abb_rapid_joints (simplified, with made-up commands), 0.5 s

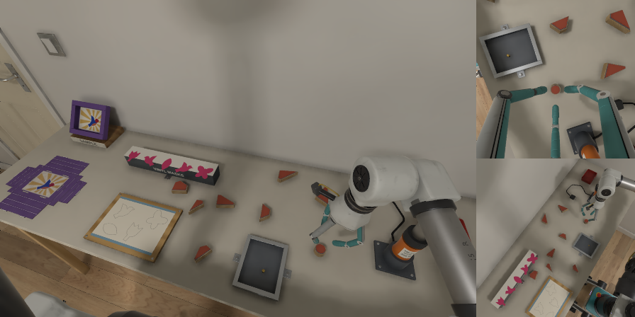R joints 25 98 8 106 -73 96 -112, 473 -420 106, 10 11 -99, 64 -76 -2, 43, tips 0 -27 200, 24 14 200, -24 14 200. Torso joints 153. Base. Camera 123 -298 721, 67 22 -71, 27 -96 -4
MoveAbsJ [25.3,98.4,7.7,106.3,-73.2,96.1,-111.7], v10, fine, tool0;
g_MoveTo 42.7;
Set_thumb [0.0,-27.5,199.8];
Set_index [24.2,13.8,199.7];
Set_middle [-24.2,13.8,199.7];
Set_torso [152.6];
Set_base [0.0,0.0,0.0];

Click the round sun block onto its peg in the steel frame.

MoveAbsJ [10.6,107.5,8.8,106.9,-72.4,87.6,-111.4], v150, fine, tool0;
g_MoveTo 42.6;
Set_thumb [0.0,-27.8,199.8];
Set_index [23.6,13.5,199.3];
Set_middle [-23.6,13.5,199.3];
Set_base [-0.1,0.0,0.0];
